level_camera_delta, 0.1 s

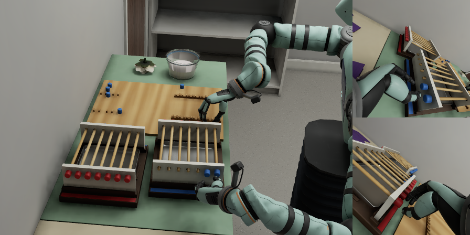R 139 800 1225, -22 96 -18, -97 -23 -2, 14, tips 13 26 105, 20 53 105, 6 53 105. L 121 801 939, 11 29 95, 91 -41 2, 12, tips 13 -22 105, 13 -56 106, 5 -37 62. Base. Camera 890, 2 54 84, 100 -4 0

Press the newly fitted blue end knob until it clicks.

R500500500500500500501i500500500m500500500 L501499499488506513499t500500500i500500500m500500500 B500500500
